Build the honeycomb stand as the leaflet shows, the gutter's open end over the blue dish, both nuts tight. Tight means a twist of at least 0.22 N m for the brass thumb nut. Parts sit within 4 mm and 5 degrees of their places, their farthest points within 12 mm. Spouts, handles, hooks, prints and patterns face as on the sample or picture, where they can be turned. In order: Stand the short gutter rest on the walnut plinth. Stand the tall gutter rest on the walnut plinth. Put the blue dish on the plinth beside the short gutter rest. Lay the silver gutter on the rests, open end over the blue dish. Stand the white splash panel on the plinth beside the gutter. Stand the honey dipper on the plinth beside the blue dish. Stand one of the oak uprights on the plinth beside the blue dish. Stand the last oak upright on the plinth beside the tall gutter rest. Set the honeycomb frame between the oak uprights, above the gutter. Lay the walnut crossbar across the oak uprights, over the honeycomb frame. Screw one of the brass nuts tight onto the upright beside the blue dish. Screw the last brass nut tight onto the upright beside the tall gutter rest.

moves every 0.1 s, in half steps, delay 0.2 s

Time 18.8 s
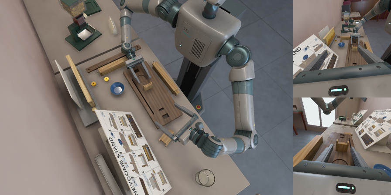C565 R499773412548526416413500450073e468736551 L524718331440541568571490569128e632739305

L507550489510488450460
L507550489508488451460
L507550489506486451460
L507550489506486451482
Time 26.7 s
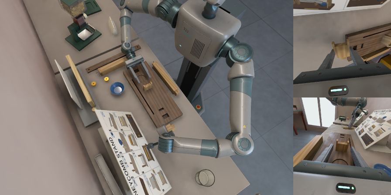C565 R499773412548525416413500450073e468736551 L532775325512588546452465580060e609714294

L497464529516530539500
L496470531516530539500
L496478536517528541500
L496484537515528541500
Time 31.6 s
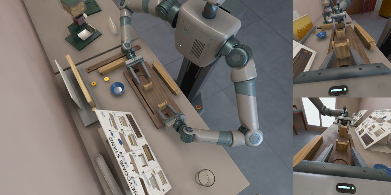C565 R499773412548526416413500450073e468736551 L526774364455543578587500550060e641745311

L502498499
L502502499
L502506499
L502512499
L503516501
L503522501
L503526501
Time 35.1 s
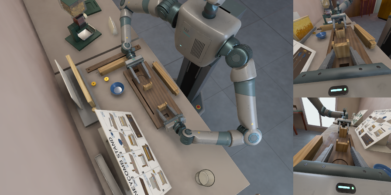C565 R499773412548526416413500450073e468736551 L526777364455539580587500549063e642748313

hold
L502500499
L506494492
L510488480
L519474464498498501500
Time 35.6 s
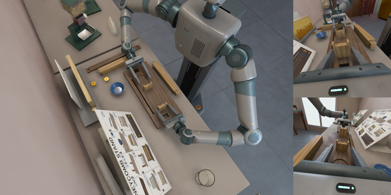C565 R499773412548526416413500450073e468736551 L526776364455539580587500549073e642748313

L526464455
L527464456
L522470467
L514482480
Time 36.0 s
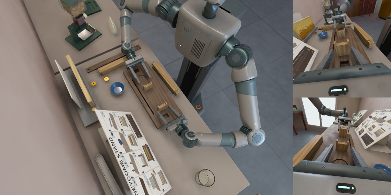C565 R499773412548526416413500450073e468736551 L529772357454540580587501550073e645744311

hold
hold
hold
R499498503
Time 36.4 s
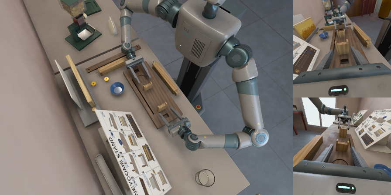C565 R499773412548526416413500450073e468736551 L531770355454540580587501550073e646742310

R490500501503502501500
R475502500508504504500
R446504498517508507500
R416506496525510510540
R384508495533516514540
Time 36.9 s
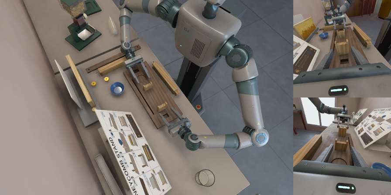C565 R496774412546529416412501452073e465733551 L531770355454540580587501550073e646742310

R364510493538518516536
R350508496543522519500
R346508497543524519500
R353506499541524520500
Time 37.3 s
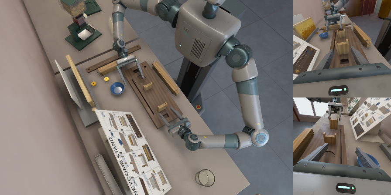C565 R479775411538545419409503459118e457723548 L531770355454540580587501550073e646742310

R370506497536522517500
R400504499528518513500
R430502499519512510500
R462500501511508507500
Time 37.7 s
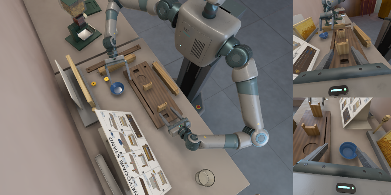C565 R454777410522567429404501471118e449717541 L531770355454540580587501550073e647742310

hold
R496498501
hold
hold
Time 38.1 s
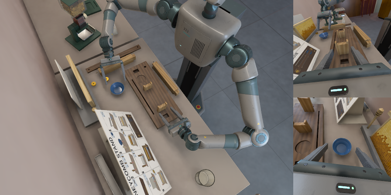C565 R449777410518571432403500474118e448718540 L531770355454540580587501550073e647742310

hold
hold
R502496499
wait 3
R505506496
R507514489
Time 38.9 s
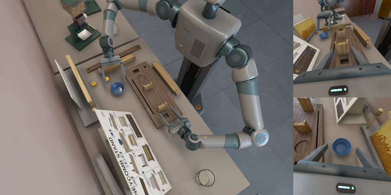C565 R449777410518571432403500474118e448718540 L531770355454540580587501550073e647742310

R509530478
R510540469
R511548466
R511546466
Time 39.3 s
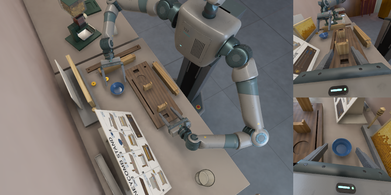C565 R450781407518571431403500474118e448722537 L531770355454540580587501550073e647742310

R510536473
R509526482
R505514490
hold
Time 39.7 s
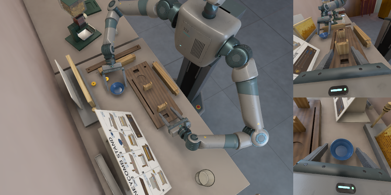C565 R451787402518571431403500474118e449730532 L531770355454540580587501550073e647742310

hold
R503498501500500500477
R503498501
hold
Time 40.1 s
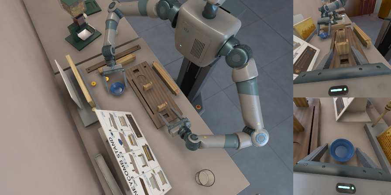C565 R451788402518571432403500474118e449730532 L531770355454540580587501550073e647742310

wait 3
R503494501
R503486501
R503474501
R505462502500498500500
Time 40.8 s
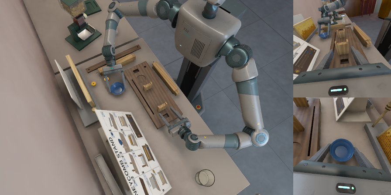C565 R452788402518571432403500474097e449730532 L531770355454540580587501550073e647742310

R515448507500494500500
R531438515500490500500
R555434525500482500500
R580438535500476500500
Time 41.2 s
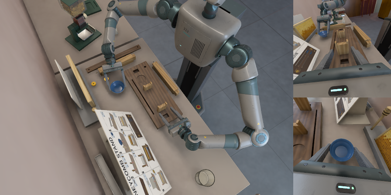C565 R453781402520571432404500472097e448727533 L531770355454540580587501550073e647742310

R603450546500470500500
R619466554500466500500
R629484558499464498500
R631500560499464498500
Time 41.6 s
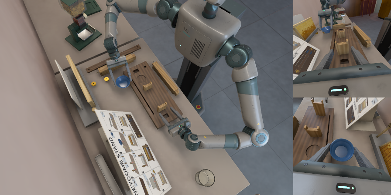C565 R467772409529571436409500459097e448720537 L531770355454540580587501550073e647742310

R622514557499466498500
R607522551499468498500
R582522539500476500500
R559516528500482500500
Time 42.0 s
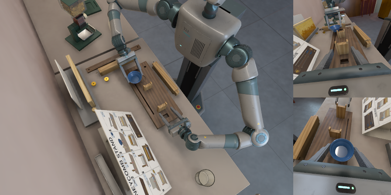C565 R487774417541571442418500442097e449719541 L531770355454540580587501550073e647742310

R533510516
hold
hold
hold
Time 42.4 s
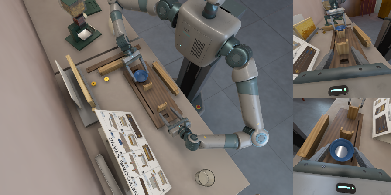C565 R494776421545571445423500436097e450720541 L531770355454540580587501550073e647742310

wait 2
R503502501
R503508501
R503512501
R501514502
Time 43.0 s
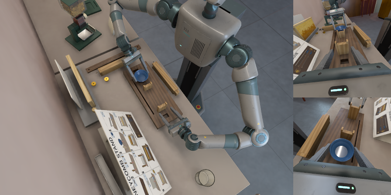C565 R494777421545571446423500436097e450720541 L531770355454540580587501550073e647742310

R501514502
R501514502
R503514501
R503514501
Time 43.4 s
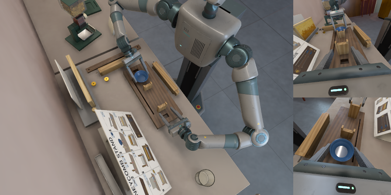C565 R494779421545571446423500436097e451721541 L531770355454540580587501550073e647742310

R503514501
R501514502
R503498501500500500497
R501498502
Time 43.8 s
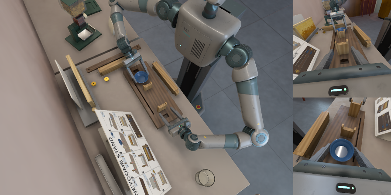C565 R494781421545570445423500436097e451722541 L531770355454540580587501550073e647742310

hold
hold
hold
hold
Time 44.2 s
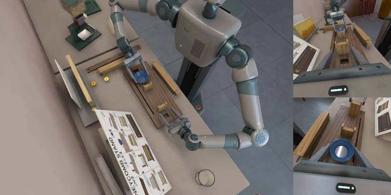C565 R494781421545570445423500436097e451722541 L531770355454540580587501550073e646742310

R503498501500500500514
hold
hold
R499494504
R494486508
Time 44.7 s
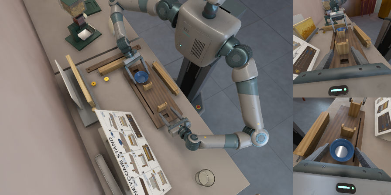C565 R494781421545570445423500436111e451722541 L531770355454540580587501550073e647742310

R487470517
R478452527
R476446530
R480452526
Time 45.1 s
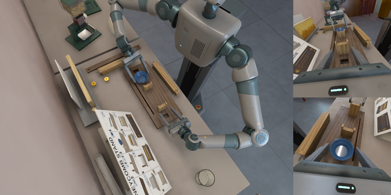C565 R492777423545570445423500436111e451717543 L531770355454540580587501550073e647742310

R488466519
hold
hold
hold
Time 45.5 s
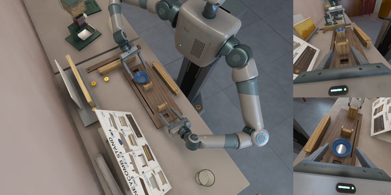C565 R489771426545570445423500436111e450708547 L531770355454540580587501550073e647742310

hold
R503498501
R503492501e499498496 L503490501e498494501
R503480501e499486496 L503478501e498482501
R502464499e499470496 L503464501e498466501
R503448501e499456496 L503448501e497452499
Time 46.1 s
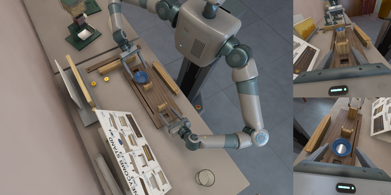C565 R489770427545570445423500436111e450707547 L531769355454540580587501550073e647741310

R503434501e497446499 L503436501e497444497
R503434501e497444499 L503434501e497444497
R501438502e499446498 L502438499e497446499
R501442502e499448498 L500442500e497446499
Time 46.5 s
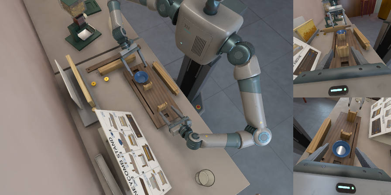C565 R490762427545570445423500436111e450699547 L531761355454540580587501550073e647733310

R501446502e499450498 L500446500e497446499
R503448501e499452496 L501448502e498448501
R503448501e499452496 L503448501e498448501
R502446499e499452496 L503446501e498448501
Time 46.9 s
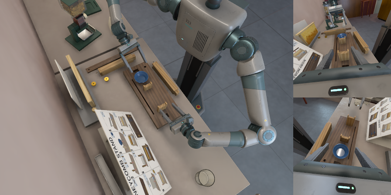C565 R489754427545570445423500436111e450692547 L531753355454540580587501550073e647726310

R503444501e499450496 L503444501e498448501
R503446501e499450498 L503446501e498448501
R503448501e499452498 L503448501e498448501
R501446502e499450498 L503446501e498448501
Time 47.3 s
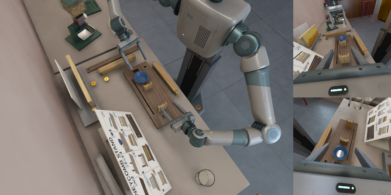C565 R489745427545570445423500436111e450682547 L531743355454540580587501550073e647716310

R501446502e499452496 L503446501e498448501
R501446502e499452496 L503446501e496448501
R503454501e499454496 L503454501e496450501
R503466501e501464496 L503466501e497460503
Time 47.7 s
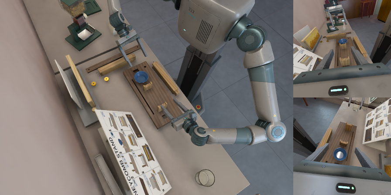C565 R489736427545570445423500436111e450673547 L531735355454540580587501550073e647707310

hold
hold
hold
hold
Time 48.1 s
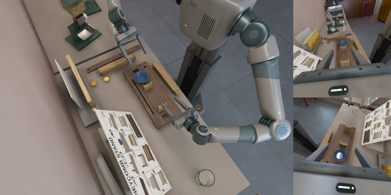C565 R489731427545570445423500436111e450668547 L531730355454540580587501550073e647702310

B501501501
R503496501 B506506508
L502496499 B514514518
B523524529
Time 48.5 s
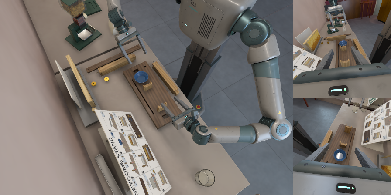C565 R489731425546570445424500435111e450668544 L532730354454540579586501550073e648702310

B531532539
L504502488 B537539548
B541544554
B543547557
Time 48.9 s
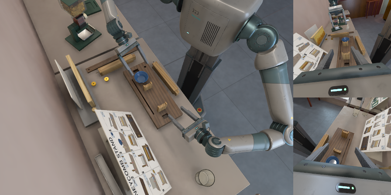C565 R494731396552570451431500427111e441669510 L544730330445540573580501560073e664702300

B544548557
B542546556
B539542552
B534537546
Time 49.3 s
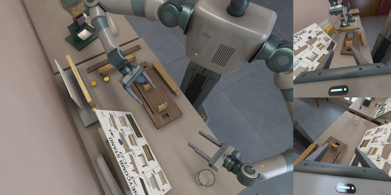C565 R507731353559570461445500417111e435668458 L567730296433540563569501572073e691702287

B528530538
B521522528
B512512516
hold
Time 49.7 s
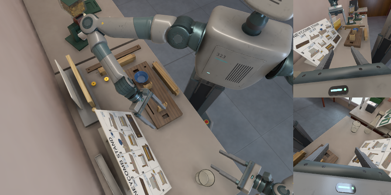C565 R520731326563571468455500411111e436668422 L587730276426539555560501580073e710702282

hold
hold
R500500500500500500500
hold
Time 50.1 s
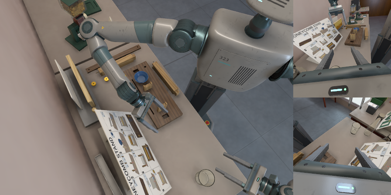C565 R520731326564570468455500410111e436667419 L587729277426540554560501580073e712702282

hold
hold
hold
hold
